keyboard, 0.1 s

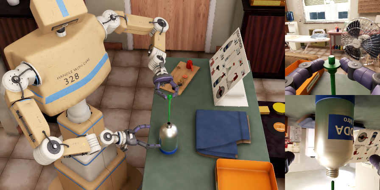R 5 1192 982, 88 34 32, -34 0 94, 110, tips 0 -64 146, 0 63 147. L 81 971 1020, 20 1 -98, -98 0 -20, 19, tips 0 18 145, 0 -18 146. Base. Camera 1326, -2 69 73, 100 4 0

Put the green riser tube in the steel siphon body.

L> f2 s1 x15
